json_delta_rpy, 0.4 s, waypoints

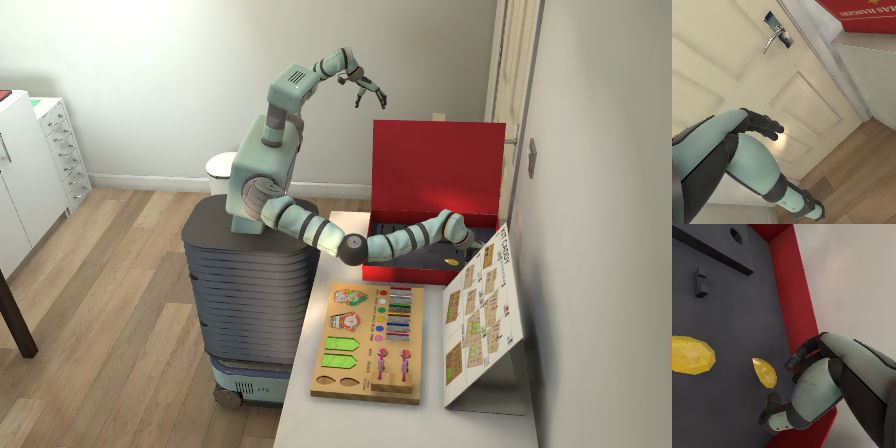R 748 -205 24, 15 -25 -96, 84 54 -1, 21, tips 14 16 91, 14 62 92, 5 37 63. L 361 433 246, 0 0 -100, -100 0 0, 81, tips 13 11 103, 18 -89 104, 4 -89 105. Base. Camera 566 -1686 1266, -13 80 -59, 99 14 -4

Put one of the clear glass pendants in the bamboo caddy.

{"right": {"position": {"x": 0.6, "y": 10.2, "z": 2.0}, "rotation": {"roll": 5.6, "pitch": 3.0, "yaw": 3.0}, "thumb": {"thumb_x": -0.9, "thumb_y": 0.1, "thumb_z": -0.9}, "index": {"index_x": 0.0, "index_y": 0.0, "index_z": 0.1}, "middle": {"middle_x": 0.0, "middle_y": -0.2, "middle_z": -0.2}}, "left": {"position": {"x": 0.0, "y": -0.1, "z": 0.1}, "rotation": {"roll": 0.1, "pitch": -0.1, "yaw": -0.1}, "thumb": {"thumb_x": -0.8, "thumb_y": -0.9, "thumb_z": 0.7}, "index": {"index_x": 0.2, "index_y": 0.3, "index_z": 0.3}, "middle": {"middle_x": 0.0, "middle_y": 0.3, "middle_z": -0.1}}, "base": {"forward": 0.0, "left": -0.2, "turn_left": 0.0}}
